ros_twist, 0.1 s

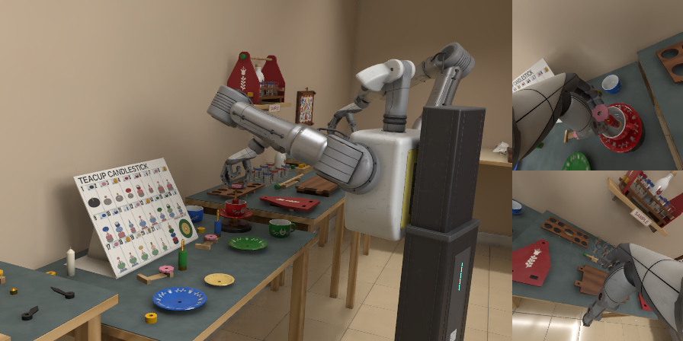R 503 -487 331, 0 0 -100, 100 0 0, 104, tips 9 -10 133, 25 112 135, 7 113 135, -11 113 131. L 653 -20 164, 0 0 -100, -79 -62 0, 33, tips 14 -25 134, 26 -74 135, 7 -75 135, -11 -46 60. Base. Camera -585 1363 570, 63 -76 -19, -76 -65 5

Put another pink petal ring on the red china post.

right_twist: {linear: {x: 0.000, y: 0.000, z: 0.000}, angular: {x: 0.00, y: 0.00, z: 0.00}}
right_gripper: {position: 0.104}
right_thumb: {thumb_x: 0.000, thumb_y: 0.000, thumb_z: 0.000}
right_index: {index_x: 0.000, index_y: 0.000, index_z: 0.000}
right_middle: {middle_x: 0.000, middle_y: 0.000, middle_z: 0.000}
right_ring: {ring_x: 0.000, ring_y: 0.000, ring_z: 0.000}
left_twist: {linear: {x: -0.001, y: 0.006, z: -0.020}, angular: {x: 0.00, y: 0.00, z: 0.00}}
left_gripper: {position: 0.018}
left_thumb: {thumb_x: 0.000, thumb_y: 0.000, thumb_z: 0.000}
left_index: {index_x: 0.000, index_y: 0.000, index_z: 0.000}
left_middle: {middle_x: 0.000, middle_y: 0.000, middle_z: 0.000}
left_ring: {ring_x: 0.000, ring_y: 0.000, ring_z: 0.000}
cmd_vel: {linear: {x: 0.000, y: 0.000}, angular: {z: 0.00}}
